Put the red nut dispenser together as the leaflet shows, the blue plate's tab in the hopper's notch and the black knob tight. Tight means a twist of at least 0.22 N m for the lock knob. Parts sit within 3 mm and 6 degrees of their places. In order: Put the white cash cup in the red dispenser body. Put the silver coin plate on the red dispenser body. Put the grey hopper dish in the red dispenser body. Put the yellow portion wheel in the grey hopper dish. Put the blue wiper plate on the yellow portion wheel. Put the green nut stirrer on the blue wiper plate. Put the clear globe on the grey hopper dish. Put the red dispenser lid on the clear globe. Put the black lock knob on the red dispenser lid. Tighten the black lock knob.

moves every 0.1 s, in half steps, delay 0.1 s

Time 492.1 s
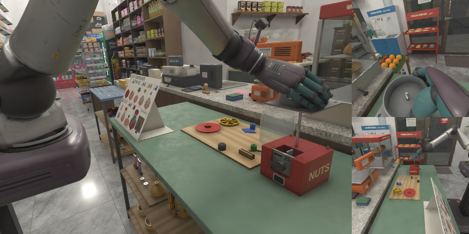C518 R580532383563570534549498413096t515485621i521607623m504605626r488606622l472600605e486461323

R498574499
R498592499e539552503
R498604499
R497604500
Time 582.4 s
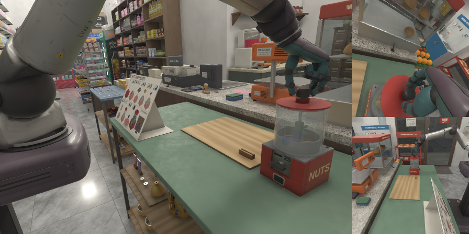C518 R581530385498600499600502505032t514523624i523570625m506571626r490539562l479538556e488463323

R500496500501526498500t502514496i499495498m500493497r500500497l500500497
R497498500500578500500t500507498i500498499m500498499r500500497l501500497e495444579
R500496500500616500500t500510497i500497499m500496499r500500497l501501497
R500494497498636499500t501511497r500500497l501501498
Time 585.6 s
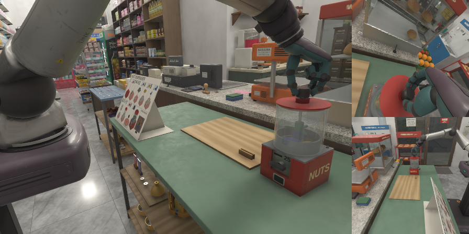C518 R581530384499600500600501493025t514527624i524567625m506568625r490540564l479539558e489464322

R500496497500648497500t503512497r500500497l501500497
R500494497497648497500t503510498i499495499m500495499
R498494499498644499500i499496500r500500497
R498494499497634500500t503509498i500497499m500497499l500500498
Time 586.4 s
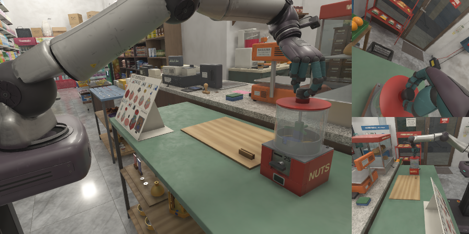C518 R582530384500600500519500402027t513526624i524567625m506569625r491540560l479539554e500474361

R495498496500390500500t500498500
R495500496500366500500r500500501l500500501
R494500501500356500500t500499500
R494500501500352500500r500500501
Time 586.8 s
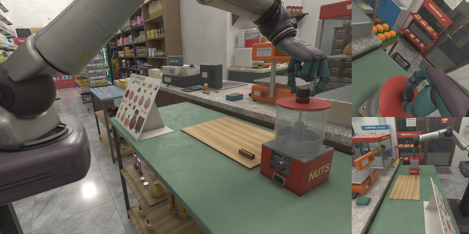C518 R582530384500600500570500428032t514523624i524569625m506570625r491540561l479539555e495464348

R494498501500352500500
R496498502501356498500t501500500i500501500r500500502l500500501e486548354
R497496500503376497500t501502500r499500505l500500504e506588365
R500496497t502507499i500499500m500497499r499500503l500500503
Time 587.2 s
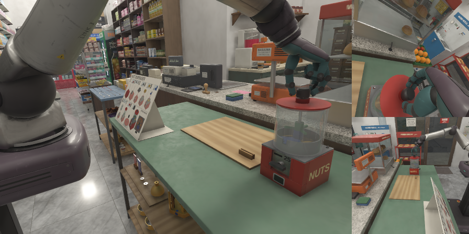C518 R581530385499600499600501501032t514523624i524570625m506570625r491540562l479539556e488462326

R501496496504480498500t502513497i499495499m500494498r499501499l500501500
R498498499503544500500t502517496i499492499m500492498r500500497l501500497e494462542
R499498502500590500500r500500497l501501497
R499496502500622500500m499494498r500500497l501501498
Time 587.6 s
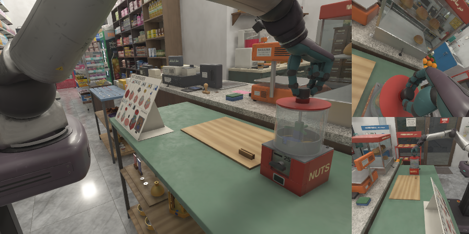C518 R581530384499600500599501511025t515527624i523567625m507567624r490540563l479539556e489469317

R500496500498640499500m499493498l501501498
R501496498498648499500t503512497m500494498r500500497l500500498
R498496499497650497500t503511497i499496499m500495499r500501497l500500498
R498496499497644497500t503510498m500496499l500500498
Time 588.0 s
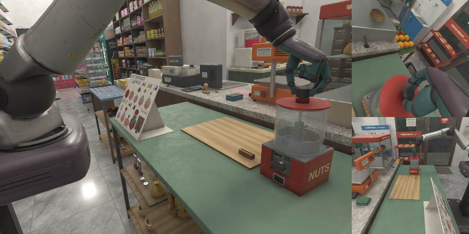C518 R581530384499600501580501440025t514527624i523566625m506567624r490540560l479540554e492462337

R498496499498636499500t503509498i500498499m500497499r500501498l500501498
R497496500497606500500r500501498
R496496499497566500500t503508499i500499500m500498500
Rr500501499l500501499
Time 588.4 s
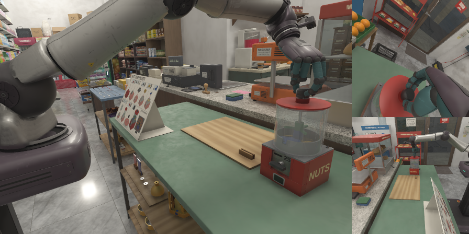C518 R582530384500600500522500403026t514526624i524567624m506567625r490541557l478541552e499473358

Rm500497499r500501499
R497498497i499496499m500495498
Rt502506499m500496499r500501500
Rt502505499i500498500m500497500r500500502l501499501
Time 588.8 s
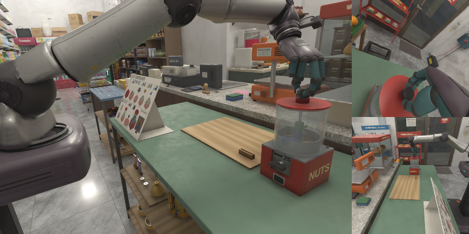C518 R581530384500600499515499401026t515527624i523567625m506567625r490542556l478542551e500476363

Rt502504499m500498500
R498498499500498500500t501502500i500499500m500499500r500500501l500500501
R498498499500494500500t499500500i500500499m500500499r500500498l500501499
R498500499501466498500t500498500i500502500m500502500r500500498
R498500499503428500500t500497500i500504500m500504500l500500499
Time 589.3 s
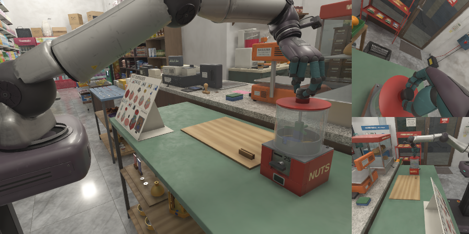C518 R582530384500600499517499401027t515525625i524568625m506568625r490542557l478542551e500476362

R497498497502390501500m500503500
R496498499502368501500i500501500
R496498499500356500500
R494498501501352498500
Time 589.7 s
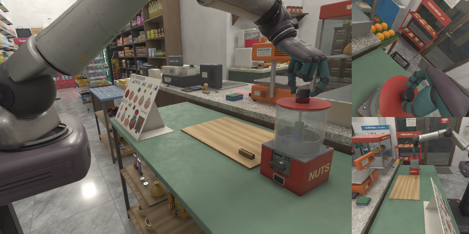C518 R582530384499600500568500427033t515523625i524571625m506571625r490542556l478542551e495465348

R494498501501352498500t500499500r500499502l500500501
R494498501501354498500l501499503e480536358
R497496500503372497500t500503500r500498510l501498509e500576368
R500494497503416497500t501508499i500498500m500497500r500499508l501498507
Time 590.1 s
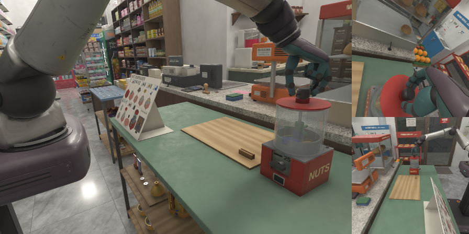C518 R581530385499600499600501500034t515522625i524570625m506571625r491541558l478541553e489462326

R501494496503474497500t500502500i500499500m500499500r499499507l500499506
R498498499501538498500t500507498i500497499m500496499r499500501l500500501e495466537
R499498502500586500500t500512497i499495499m500495498r500500497l500500498
R499498502500620500500t501515496i499494499m500494498r500500497l501500497
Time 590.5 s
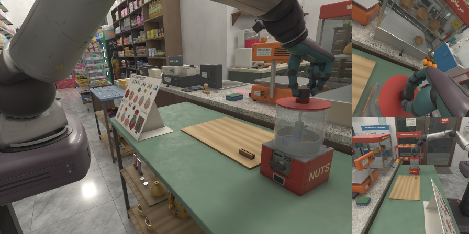C518 R581530384500600500599500512027t515526624i524568625m506569625r490540565l478539559e489468317

R500496500500638497500i499494499r500500497
R501494498500648497500m500495499r500500497l501501498
R500494497497650497500t503511497l501501498
R498494499498646499500i499496499m500497499r500500497l500500498
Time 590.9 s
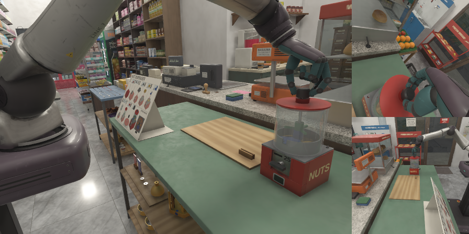C518 R581530384499600501581501442025t514527624i523567625m506567625r490540561l479540556e491462336

R498494499498638499500t503510498i500498499m500498499r500501497l500500498
R497496500498608499500t502505499i500499500m500499500r500500499l500500499
R496496499497564500500t501500500i500499500m500499500r500500501l500500501
R497496497497504500500t501498500i500502500m500501500
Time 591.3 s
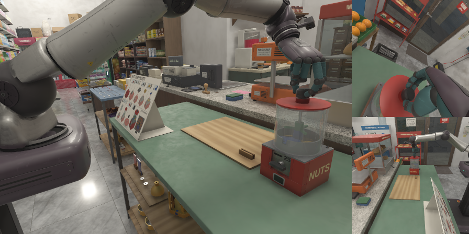C518 R582530384500600501524501403026t513527624i524567625m506568625r490540559l479540554e499472357

R497496497499444502500t501497500i500502500m500502499
R497498497500398500500
R497498497500370500500t500499500m500501500
R496500499500356500500
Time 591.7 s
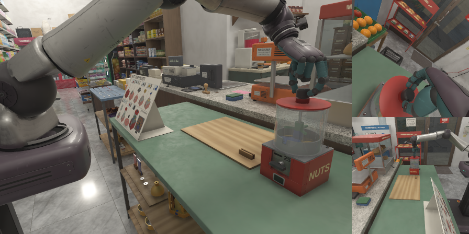C518 R582530384500600500551500414031t514523624i524569625m506570624r490540560l478540555e497469354

R494500501500352500500
R494498501501352498500
R494498501503358500500e477534359
R497496500503370497500t501501500r500500506l500499504e497574365
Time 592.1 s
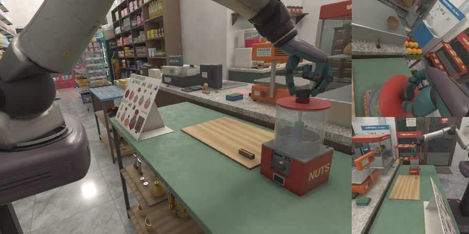C518 R581530384499600499598501478032t514523624i524569625m506570625r490540560l478540555e490460333

R500496497503410497500t502505500i500499500m500498500r500500505
R500494497503462497500t502511498i499496499m500495499r500501502l501500501
R498496499503526500500t502516496i499493499m500493498r500500497l501501497e495472527
R499498502500578500500r500500497l501501497
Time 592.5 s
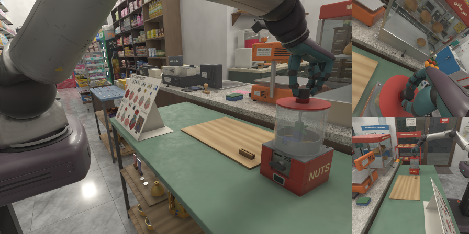C518 R581530384500600500597500523027t516526624i523568625m506568625r490540564l479539558e489469316

R499498502500616500500i500494499r500500497l501500498
R500496500500636497500t502512497r500500497l500500498
R500496500500648497500t502511498l500500498
R500496500498650499500t502510498i499496499r500500497l500500498
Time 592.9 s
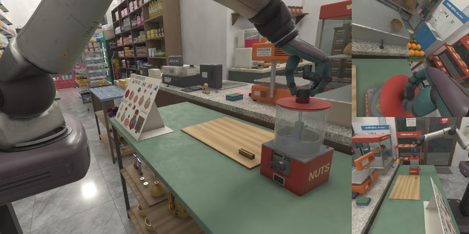C518 R581530384499600500593501464025t514527624i524567625m506567624r490540560l479540555e489461330

R498496499498646499500t503510498m500496499r500501497l500501498
R498496499497638500500t503509498i499498500m500498500l500501498
R496496499497618500500t504508499
R496496499497578500500i500499500r499501499l500501499
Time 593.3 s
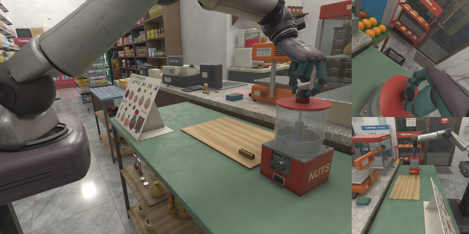C518 R582530384500600501539501408026t514526624i523567625m506567625r491541557l479541552e497467352

Rt504506498m500498499
R496498499498516499500t504504499m500499499r499502500
R497498497500506500500t503503499i500499499r500501501l500500501
Rr500500502l501499502
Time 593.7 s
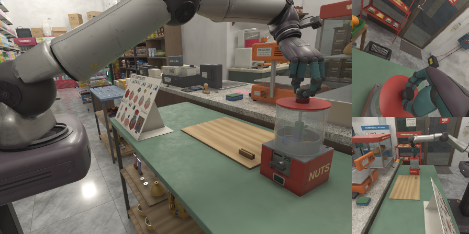C518 R581530384500600500515500401027t515526624i524568625m507568625r490542557l478542551e500475362

Rt502507498i499497499m499497499
Rr500500501l501500500
R498498499500496500500t501503500i500499500m500499500r500500499l500501499
R498498499500490500500t500499500i500501500m501501500
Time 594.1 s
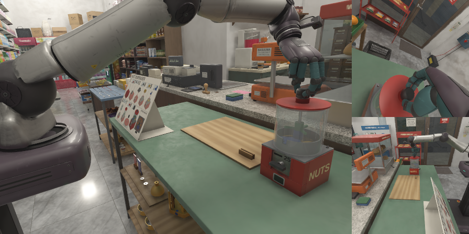C518 R581530384500600500515500401027t516526624i523568625m506568625r490542559l479541553e500476363

R498498499500458500500t500497500i500503500m501503500
R498498499500420500500i500502500
R497498497500386500500
R494498498500366500500t500499500r500500502l500499502
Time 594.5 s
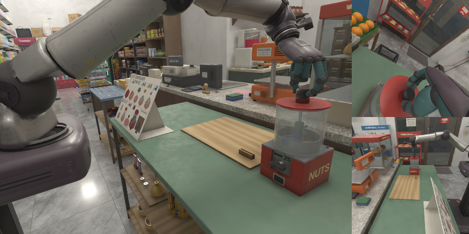C518 R582530384500600500540500408032t516524624i524570625m507570625r490542558l478542552e499471357

R493498499500354500500l500498504
R494500501501350498500
R494498501503352500500r500499503
R496498502503356500500r500499504l501500502e487554352
